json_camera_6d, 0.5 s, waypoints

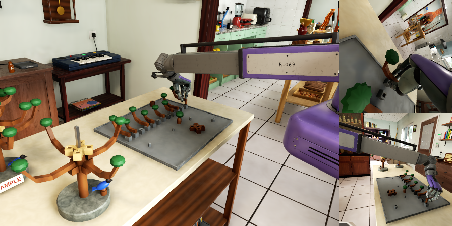R 70 -74 1300, 22 95 23, 58 -31 76, 7, tips 15 36 122, 23 58 122, 6 58 123, -8 28 64, -17 31 56. Base. Camera 531, 5 -91 -42
{"arm": {"position": [0.070, -0.074, 1.300], "rotation": [-0.787, 0.038, 0.615, 0.575, -0.314, 0.755], "gripper": 0.007, "thumb": [0.015, 0.036, 0.122], "index": [0.023, 0.058, 0.122], "middle": [0.006, 0.058, 0.123], "ring": [-0.008, 0.028, 0.064], "little": [-0.017, 0.031, 0.056]}, "base": [0.000, 0.000, 0.000]}

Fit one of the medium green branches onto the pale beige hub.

{"arm": {"position": [0.039, -0.081, 1.123], "rotation": [-0.949, 0.201, 0.241, 0.141, -0.413, 0.900], "gripper": 0.000, "thumb": [0.017, 0.053, 0.115], "index": [0.021, 0.049, 0.119], "middle": [0.005, 0.050, 0.119], "ring": [-0.008, 0.028, 0.063], "little": [-0.017, 0.031, 0.058]}, "base": [0.000, 0.000, 0.000]}
